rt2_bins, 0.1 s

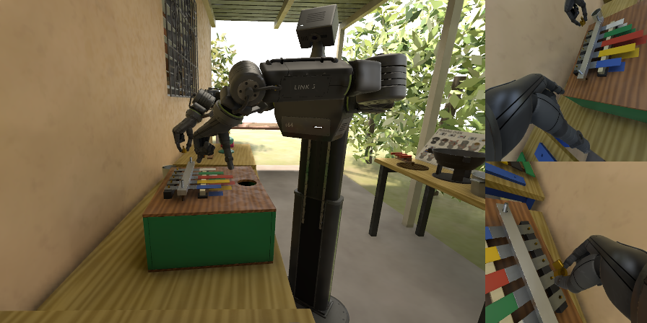R 430 -339 1140, -1 0 -100, 97 -25 -1, 6, tips 13 26 105, 13 52 105, 5 38 53, -8 35 47, -18 35 43. L 590 -21 1176, 0 0 -100, -8 100 0, 60, tips 13 11 103, 13 -87 104, 5 -37 62, -8 -34 55, -18 -32 50. Base. Camera 972 364 1318, -76 -59 -25, -62 79 2

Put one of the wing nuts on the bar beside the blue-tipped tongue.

0 136 138 127 126 127 142 255 128 128 128 128 128 128 128 128 128 128 128 128 128 128 128 128 128 128 128 128 128 65 128 128 128 128 128 128 128 128 128 128 128 128 128 128 128 128 128 128
